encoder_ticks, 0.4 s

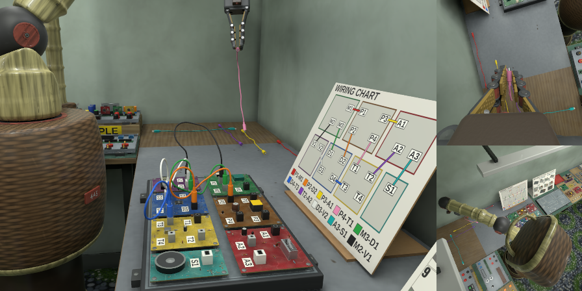R joints -62 41 11 46 -16 96 140, 430 586 1182, 12 -35 -93, -97 -22 -4, 10. Torso joints 256. Base. Camera 711 -701 1160, -25 93 -26, 96 26 1
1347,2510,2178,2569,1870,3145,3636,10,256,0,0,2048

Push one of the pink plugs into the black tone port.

1465,2354,2246,2725,1913,3044,3573,7,256,0,0,2048
